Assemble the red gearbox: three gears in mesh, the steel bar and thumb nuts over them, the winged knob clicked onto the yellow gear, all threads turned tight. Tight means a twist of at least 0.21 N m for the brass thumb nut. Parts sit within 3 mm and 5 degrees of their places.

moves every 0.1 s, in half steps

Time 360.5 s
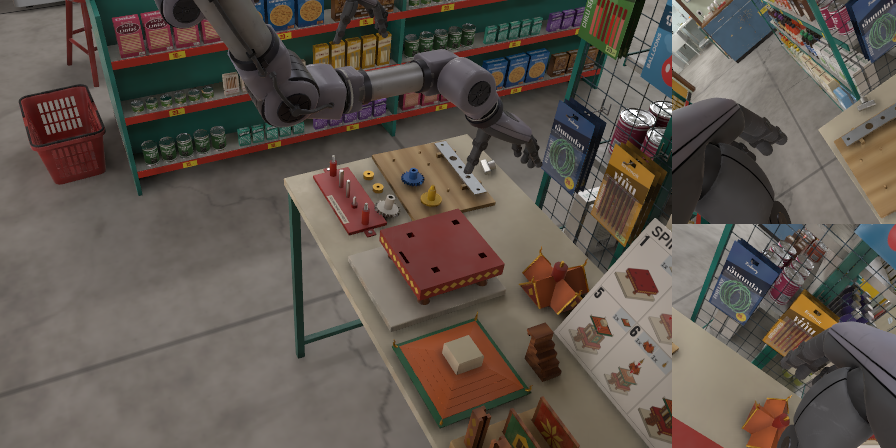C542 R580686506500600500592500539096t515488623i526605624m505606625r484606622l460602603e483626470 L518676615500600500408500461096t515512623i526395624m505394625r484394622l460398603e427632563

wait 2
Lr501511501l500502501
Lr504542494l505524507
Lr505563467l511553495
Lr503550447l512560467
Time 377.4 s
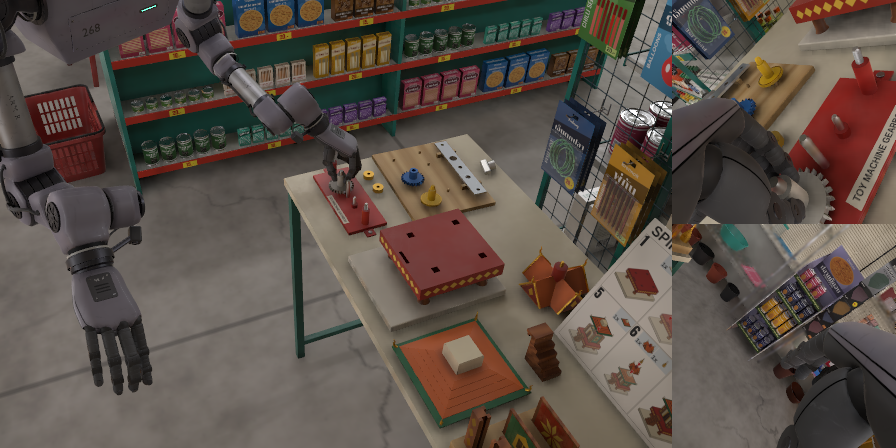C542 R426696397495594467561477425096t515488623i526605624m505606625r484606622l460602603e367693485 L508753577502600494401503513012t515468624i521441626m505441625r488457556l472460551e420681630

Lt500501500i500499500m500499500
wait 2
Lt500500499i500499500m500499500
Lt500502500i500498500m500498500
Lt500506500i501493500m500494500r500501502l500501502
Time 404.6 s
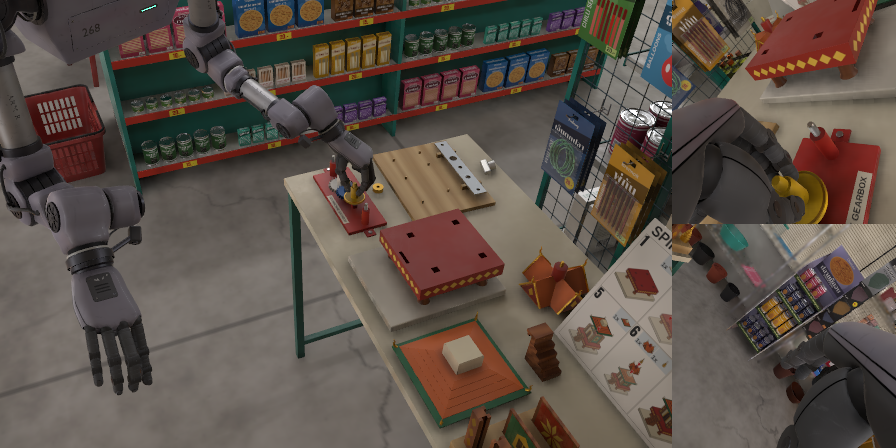C542 R426696397495594467561477425096t515488623i526605624m505606625r484606622l460602603e367693485 L515747559503600493408505538011t515466624i522439625m505441625r488457556l472460551e426688619

L500504502498518500500
L500508500
L498512500
L500512500
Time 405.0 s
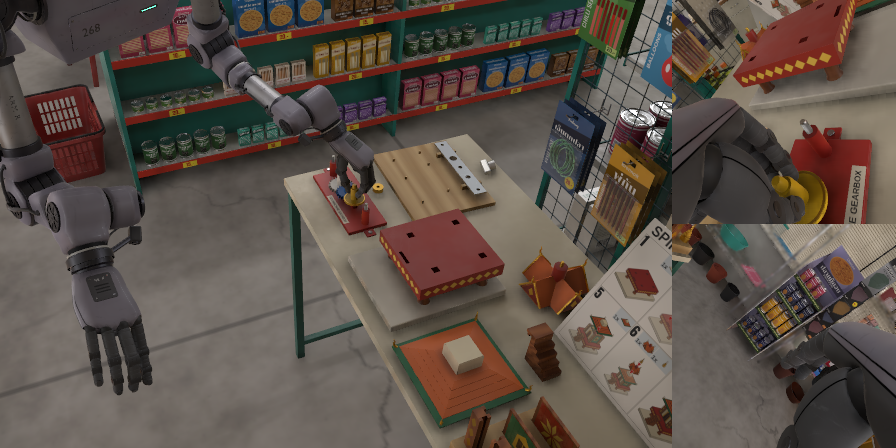C542 R426696397495594467561477425096t515488623i526605624m505606625r484606622l460602603e367693485 L515748559502600492411506545011t515466624i522439625m505441625r488457556l472460551e428687621

L500510500
L498506500
L498500500
hold
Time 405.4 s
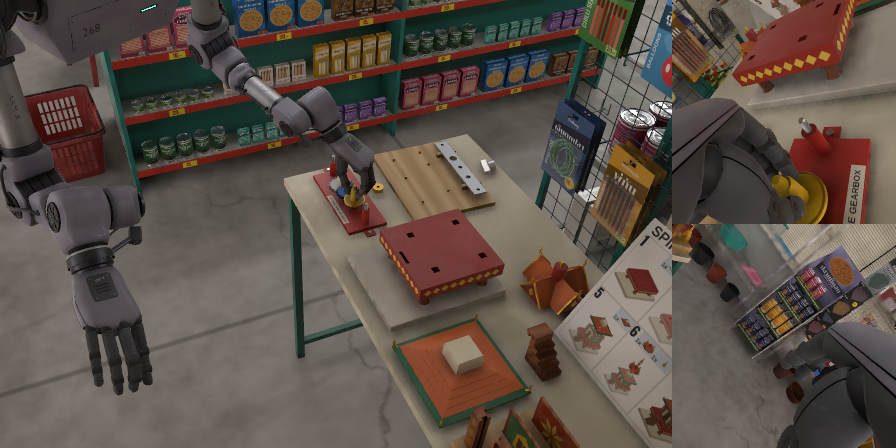C542 R426696397495594467561477425096t515488623i526605624m505606625r484606622l460602603e367693485 L515749559502600492411506545011t515466624i522439625m505442625r488457556l472460551e428687621

hold
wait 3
Lt501489497i499507498m500505498
L500500502t500498500i500501500m500501500
Lt500501500i500499500m500499500
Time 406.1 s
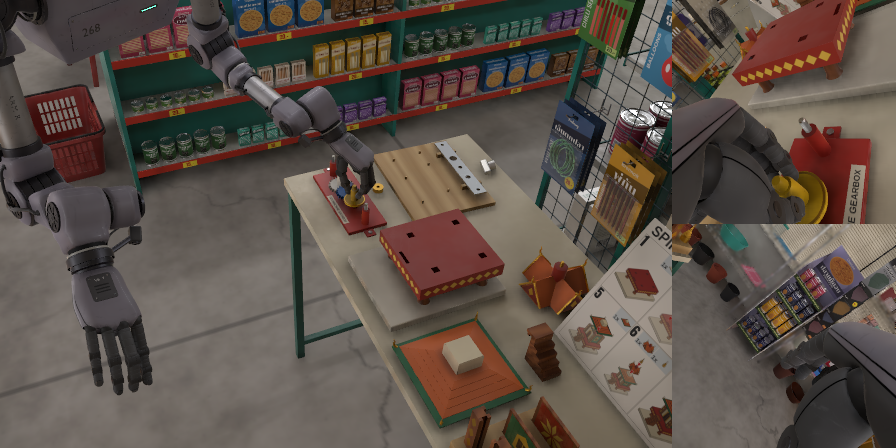C542 R426696397495594467561477425096t515488623i526605624m505606625r484606622l460602603e367693485 L515749559502600492411506545012t515467624i522439625m505441625r488457556l472460551e428687621

hold
Li500499500m500499500
Lt500501500m500499500
Lt500504500i500496500m500496500
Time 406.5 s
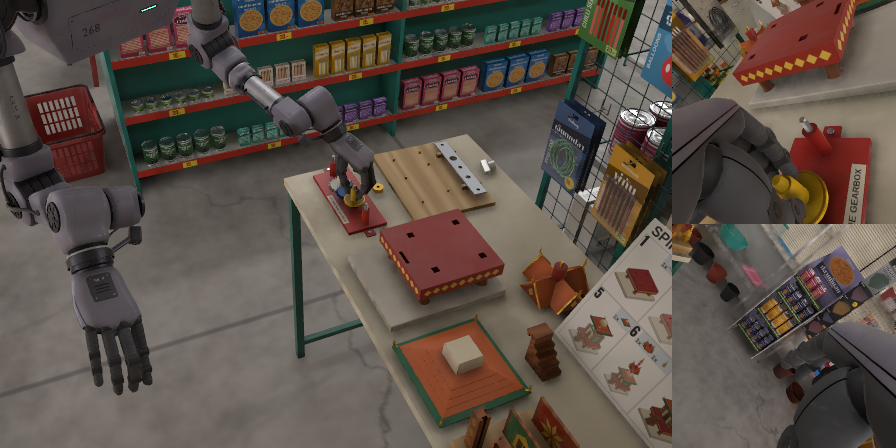C542 R426696397495594467561477425096t515488623i526605624m505606625r484606622l460602603e367693485 L515749559502600492411506545015t515468624i522437626m505439625r488457556l472460551e428687621

Lt500509500i501492500m500490500r500502504l500501503
Lt500511500i501489500m500488500r500503506l500501504
Lt500511500i501489500m500488500r500503507l500501504
Lt500509500i501492500m500491500r500501506l500501504
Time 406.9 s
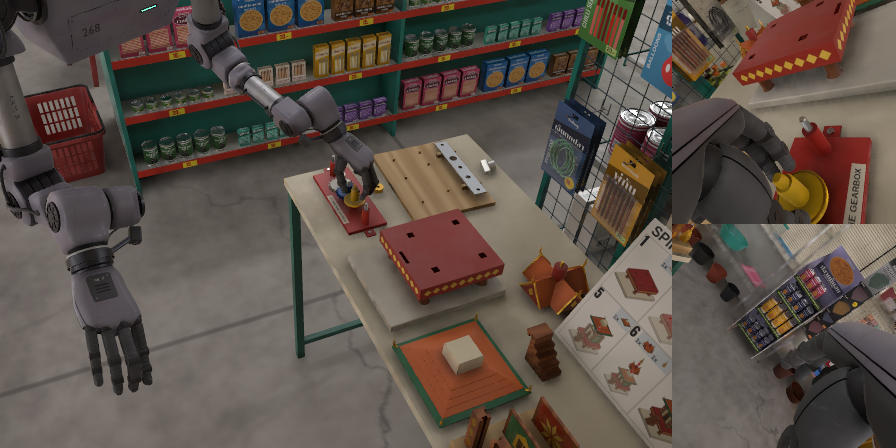C542 R426696397495594467561477425096t515488623i526605624m505606625r484606622l460602603e367693485 L515749559502600492411506545038t515479624i523426626m505427625r489460562l473461555e428687621

Lt500505500i500496500m500495500l500501504
Li500499500
Lr500500501
Ll500500501
L500498500
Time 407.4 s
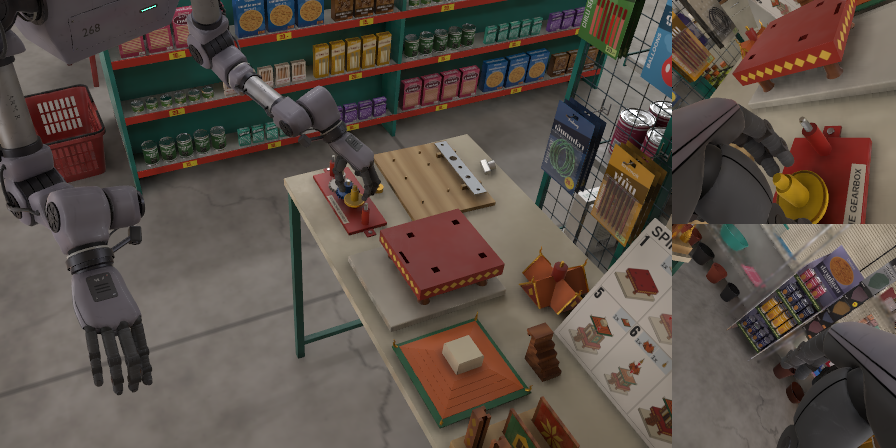C542 R426696397495594467561477425096t515488623i526605624m505606625r484606622l460602603e367693485 L515749559502600492411506545047t515484624i523422626m505422625r489460566l473462559e428687621

L500496500
L500494500
L500490500
L500480500
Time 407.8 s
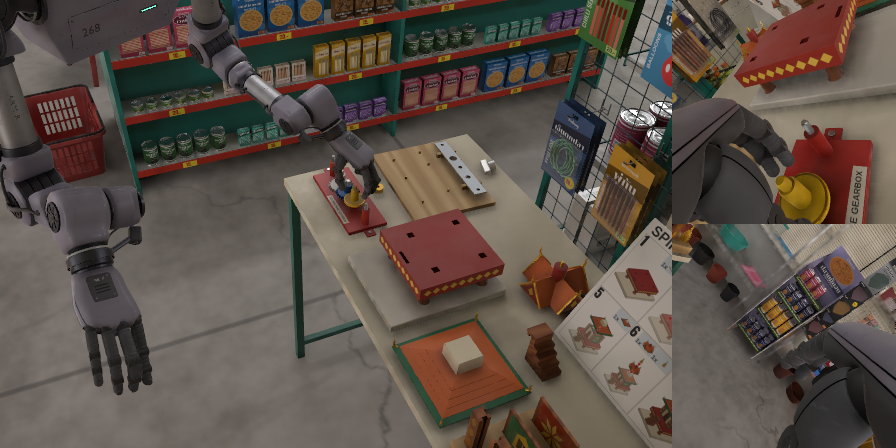C542 R426696397495594467561477425096t515488623i526605624m505606625r484606622l460602603e367693485 L515747559502600492411506545047t515484624i523422626m505422625r489460566l473462559e428687622

L500466500
L500452500
L502450502
L506464504500498500500
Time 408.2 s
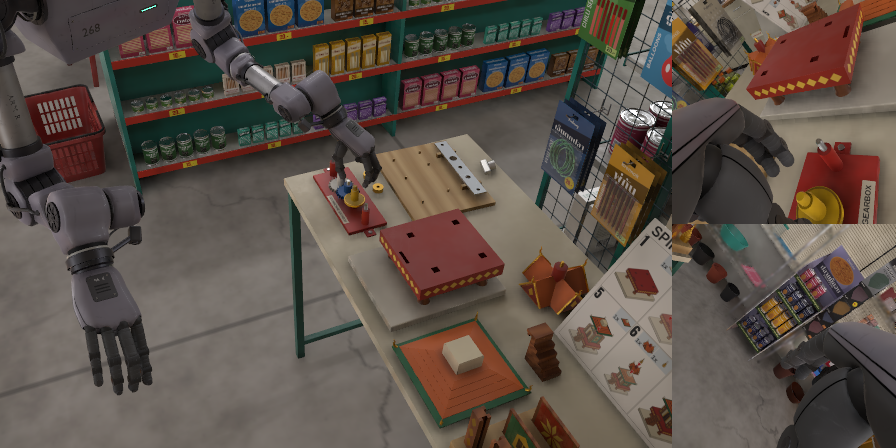C542 R426696397495594467561477425096t515488623i526605624m505606625r484606622l460602603e367693485 L516738559502600492411506545047t515484624i523422626m505422625r489460566l473462559e429685625

L521478511500494500500
L548482523500488502500
L574482535502482502500
L589486544504476502500
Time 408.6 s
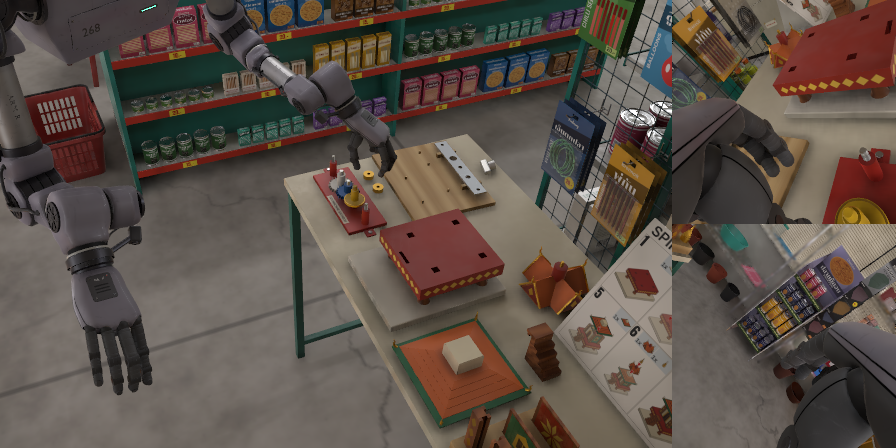C542 R426696397495594467561477425096t515488623i526605624m505606625r484606622l460602603e367693485 L527734565502600493407504536047t515484624i523422626m505422625r489460566l473462559e439682630

L593492548502470504500
L593498548502466502500
L593502548504464502500
L593504546504464502500
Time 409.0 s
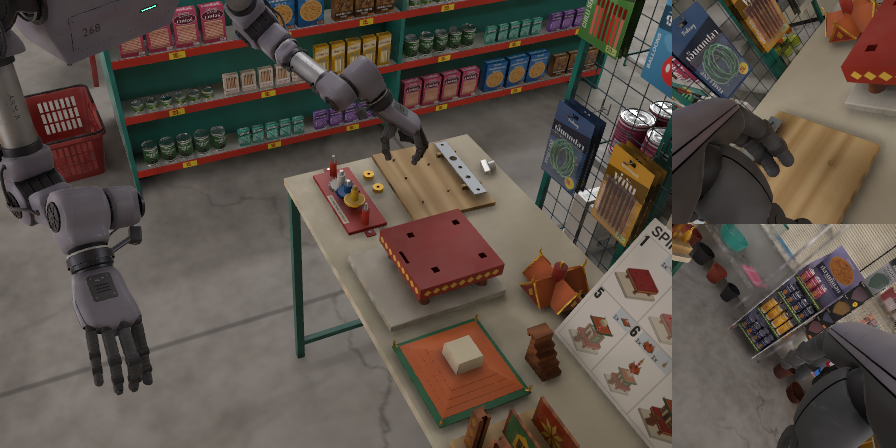C542 R426696397495594467561477425096t515488623i526605624m505606625r484606622l460602603e367693485 L546734575501600495401502513047t515484624i523422626m505422625r489460566l473462559e455679632

L595508548504462502500
L595512548504462502500
L595514548506462502500
L593518546506466500500
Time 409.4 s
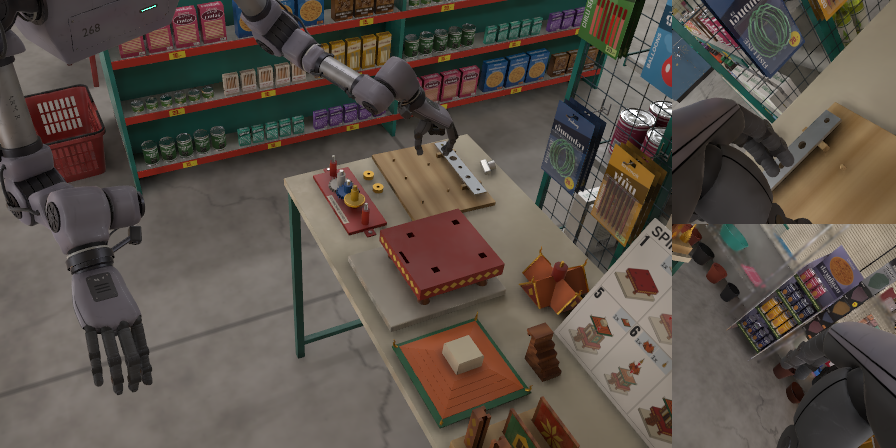C542 R426696397495594467561477425096t515488623i526605624m505606625r484606622l460602603e367693485 L566736585500600498401500486047t515484624i523422626m505422625r489460566l473462559e468679623

L589522544504470500500
L587530545504472500500
L577534537504478500500
L550532523502486500500
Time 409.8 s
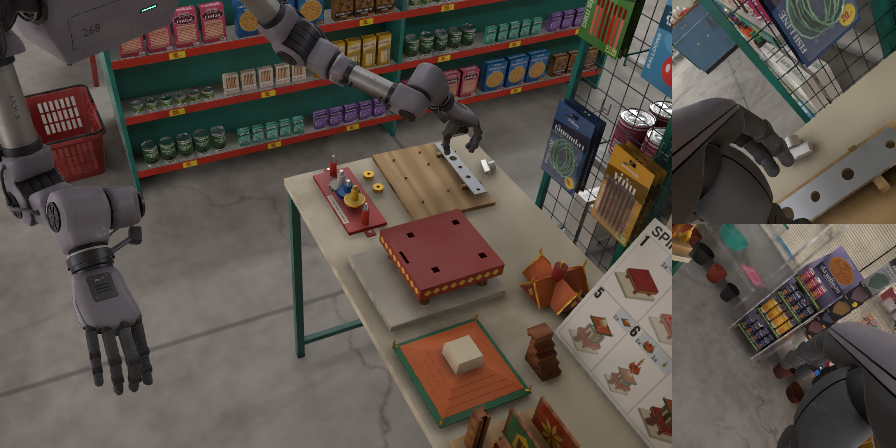C542 R427696397495594467561477425096t515488623i526605624m505606625r484606622l460602603e367693485 L583742594500600499405499468047t515484624i523422626m505422625r489460566l473462559e480678609

L521524509
L504516502
L500508500502500498500
hold
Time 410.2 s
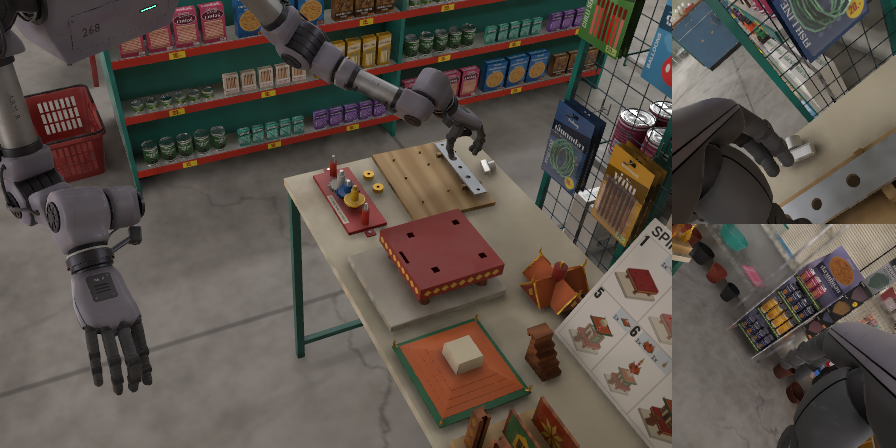C542 R426696397495594467561477425096t515488623i526605624m505606625r484606622l460602603e367693485 L585744594500600500406500467047t515484624i523422626m505422625r489460566l473462559e483678605

hold
L498502498
hold
hold
